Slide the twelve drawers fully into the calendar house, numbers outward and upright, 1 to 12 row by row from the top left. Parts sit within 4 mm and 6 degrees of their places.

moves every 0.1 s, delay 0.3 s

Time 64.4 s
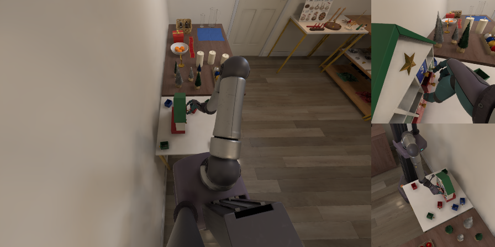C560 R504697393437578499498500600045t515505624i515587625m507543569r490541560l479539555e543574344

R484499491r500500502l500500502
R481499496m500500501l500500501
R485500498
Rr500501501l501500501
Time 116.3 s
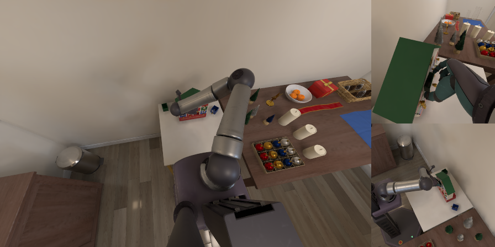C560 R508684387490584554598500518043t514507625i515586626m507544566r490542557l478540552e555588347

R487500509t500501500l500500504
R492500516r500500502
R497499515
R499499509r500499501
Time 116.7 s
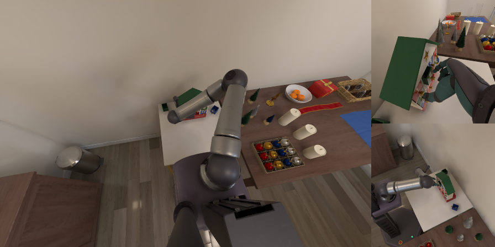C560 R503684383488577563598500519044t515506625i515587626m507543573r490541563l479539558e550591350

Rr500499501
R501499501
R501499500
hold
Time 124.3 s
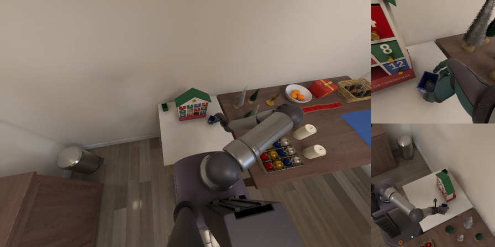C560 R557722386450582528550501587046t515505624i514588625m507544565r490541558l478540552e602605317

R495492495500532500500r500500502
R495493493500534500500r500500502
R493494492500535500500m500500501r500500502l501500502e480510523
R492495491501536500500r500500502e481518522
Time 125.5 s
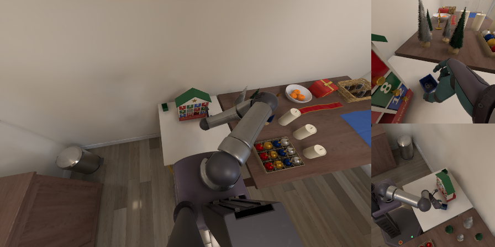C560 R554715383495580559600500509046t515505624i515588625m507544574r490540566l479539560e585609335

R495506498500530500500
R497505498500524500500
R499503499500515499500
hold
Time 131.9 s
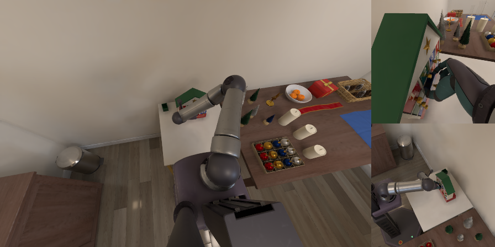C560 R509697388488579561598500519030t515515624i516575625m507545562r490543556l478542551e552599351

R501500499t501509499i500491499
Rt499500500i500499500
R501501499t500498500i500502500
R501500497t500496500i501504500
R500500491501501501500t500491500i500510500m500499503r500499502l500499501
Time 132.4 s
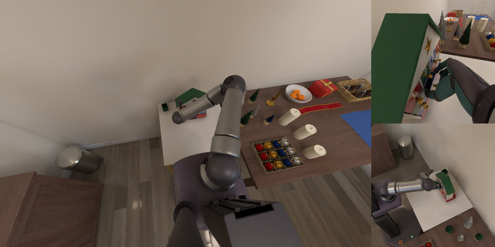C560 R509697388488579561598500519030t515515624i516575625m507545562r490543556l478542551e552599351

R498499484502501501500i500510500m500499507r500497503l501497503
R491499481t500496500i499506500m500499508r500498506l501498505
R483500482503500500500m500500506r500499504
R480500489m500500505l500500502
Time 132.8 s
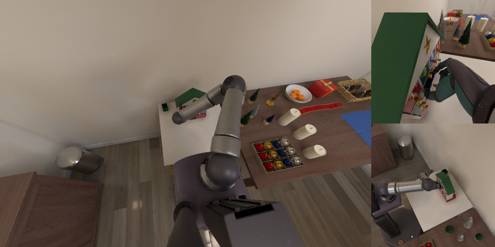C560 R509697388488579561598500519035t515512624i516579625m507545563r490543556l478542551e552599351

R481500497r500500502l500500503
R487499509
R492499518r500500502l500500503
R497499517r500500502e500502500
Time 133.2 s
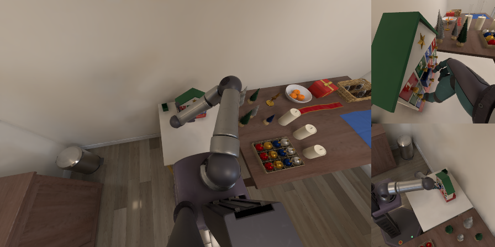C560 R505697382488577563598500519044t515506624i515587625m507543572r490541562l479539556e548601352

Rr500500502
Rr500500502
hold
hold
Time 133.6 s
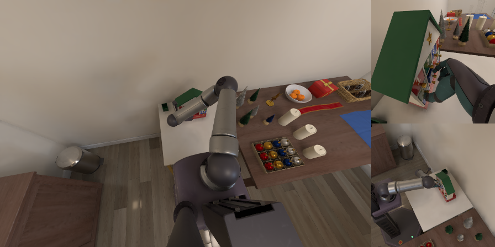C560 R501697386488576563598500518044t515506624i515587625m507543574r490540564l478539559e545602353

R502500490t500496500i500505500
R501500480499499500500
R492500470495494498500
R480500467490489496500
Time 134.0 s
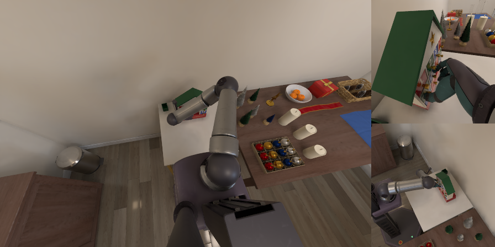C560 R501697387488576563598500519044t514506624i515587625m507543574r490540566l478539559e546602353

R465501469485482493500
R455503475482477491500e475494502
R450504483482474490500e474495502
R450504491482474489500
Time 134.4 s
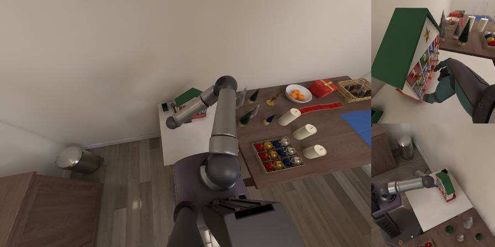C560 R498697379486581558597499526050t514502624i515591625m507543574r490540566l478539559e544601353

R452504499484474488500
R455504506485473487500
R460504512486474488500
R465504517487475488500
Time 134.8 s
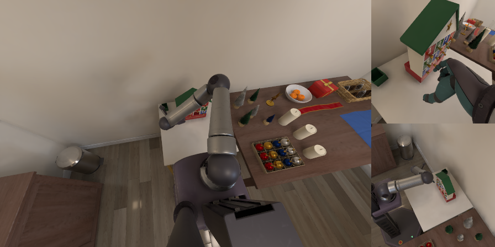C560 R484699373483591538588496548050t514502624i515591625m507543574r490540566l478539559e536600354

R470503523489476488500
R472503529489474487500
R474503535490473485500e483503499
R476504541490471484500e484508500
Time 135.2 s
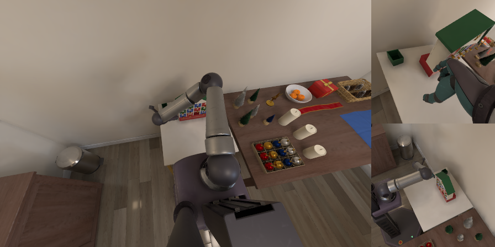C560 R469701376489598516567495574050t514502624i515591625m507543574r490540566l478539559e528598353

R478505545492470483500
R480506548493469483500
R482507550494469482500
R483508552496468482500
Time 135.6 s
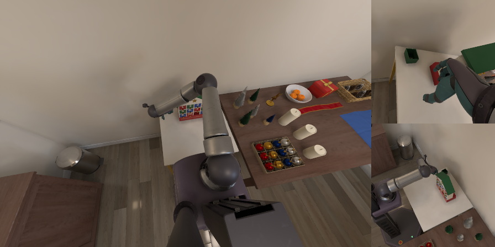C560 R461703387503600503542496591050t514502624i515591625m507543574r490540566l478539559e522598353

R484510553497468481500
R485513552499469482500
R487518548501472483500
R490523542502475486500
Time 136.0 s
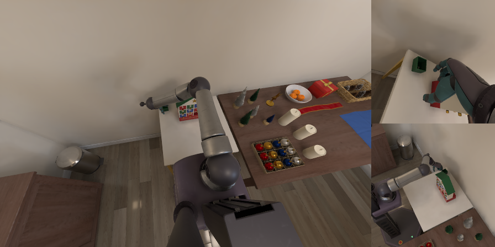C560 R456706403522598500508498600050t514502624i515591625m507543574r490540566l478539559e515603353

R493527528502482490500
R497528515
R500521505
hold
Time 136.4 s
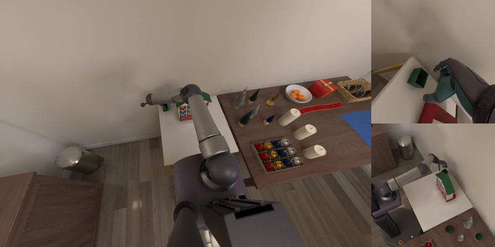C560 R452711419538592509477500597050t514502624i515591625m507543574r490540566l478539559e507612351

R502504500
hold
hold
hold
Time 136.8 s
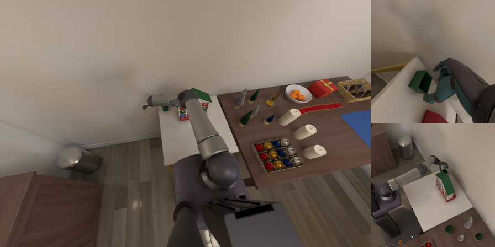C560 R452718422541591512471501596050t514502624i515591625m507543574r490540566l478539559e503619350

R501505499t500505500i500495500
R501511499
R501516499i500495500
R501517499t501504500i500495500
R501514499t501504500i500495500
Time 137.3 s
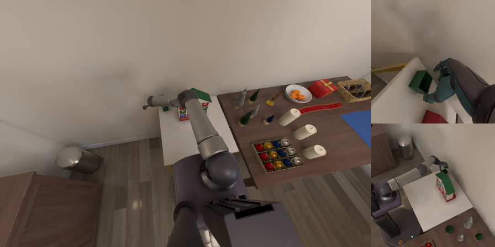C560 R451718422541591512471500596049t514503624i515590625m507543574r490540566l478539559e503620350

R501509499t500504500i500495500
Rt500504500i500495500
R501501499t500503500
Rt501510499i501490499m500500498r500500498l501500498
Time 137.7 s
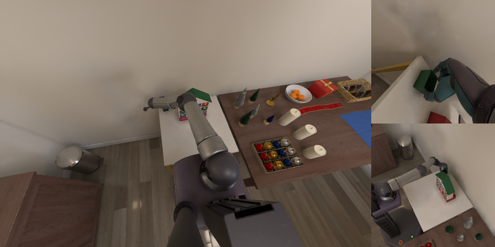C560 R451723422541591512471500596041t515508624i515584625m507543574r490540566l478539559e501624349

Rt502516498i502484498m500500497r500500497
Rt502517498i502483498m500500497l501501497
R501498499t502519498i502481497m500500497r500500497
R501490499m500500497r500500497l500500498
R502481497500501500500m500500497r500500497l500500498
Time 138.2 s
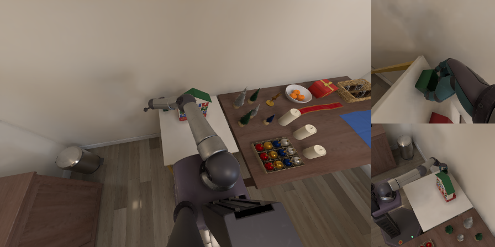C560 R451725422541591512471500596037t515511624i515581625m507544572r490540564l479539558e501625349

R504474488500507500500t501519498m500500497r500500497l500500498
R506473476500515500500e504480503
R507477463500523500500m500500497r500501497l500501498e499481500
R509482453500530500500e494486498
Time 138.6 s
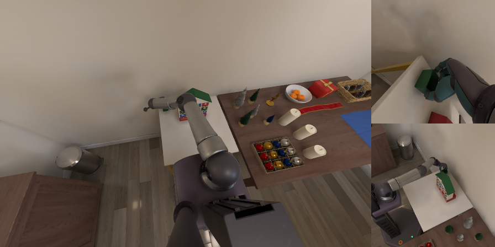C560 R451723421541591512471500596036t515511624i515580625m507544568r490540561l479540555e502623349

R511487447500533500500e491492498
R511490444500535500500m500501498r499501499l500501498e490496497
R512494443500536499500e489501496
R513495443499537499500
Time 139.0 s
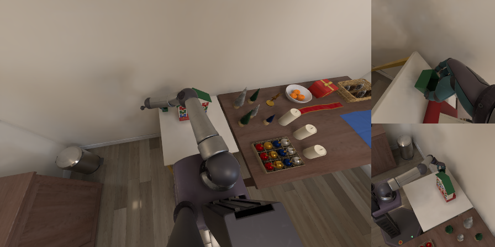C560 R453715412542591503492500600036t515511624i515580625m507544565r490541558l478541553e502616350

R513496443499537499500r500501499
R513498442499537500500
R513499442499536500500
R514500442499536499500
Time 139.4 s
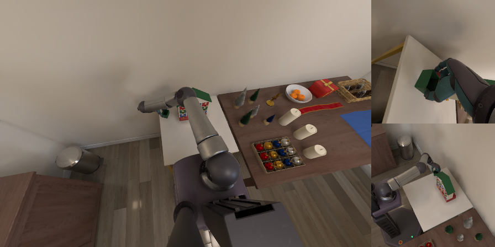C560 R457713394540591488530500595037t515511624i515580625m507545563r490542557l478542551e500615349

R514500442499537499500
R514501442499537499500
R514502443499537500500
R514503443499536500500e512501504
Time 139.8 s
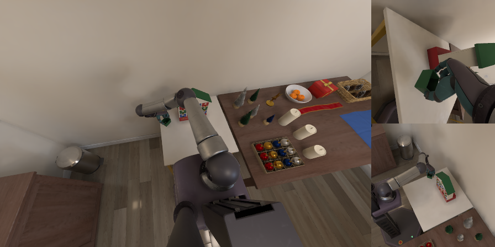C560 R460713375531591473565500576037t515511624i515580625m507545563r490543556l478542551e500616349

R514506442499536500500e515503505
R514509443499535499500e518505505
R513515448499532499500e521514505
R511519456499528500500e519517504
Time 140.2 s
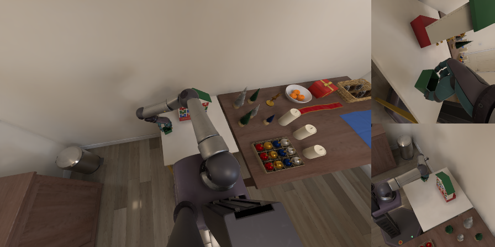C560 R464714357518591463589500545037t515511624i515580625m507545563r490543556l478542551e504618351

R507524470499519500500
R505526483
R503520493
hold
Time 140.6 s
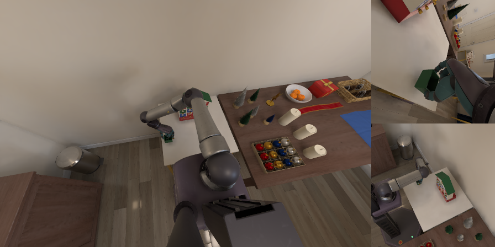C560 R467717340504591459599500510037t515511624i515580625m507545563r490543556l478542551e510620352

hold
hold
hold
hold
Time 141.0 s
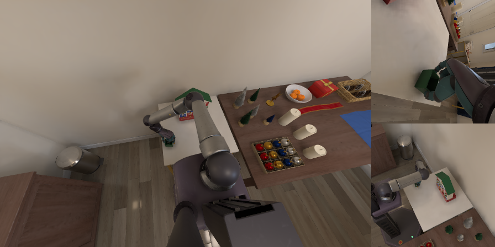C560 R468724336501591458600500501037t515511624i515580625m507545563r490543556l478542551e511625352

R500500500t500515499i501486499
Rt500505500i500495500
Rt500499500i500501500
R501498499t500497500i500503500
R501488499t500495500i500505500
R501477499501500500500t500494500i500506500m500499505r500500503l500498504
R501476499504495501500t500497500m500498507r500499504l500499503
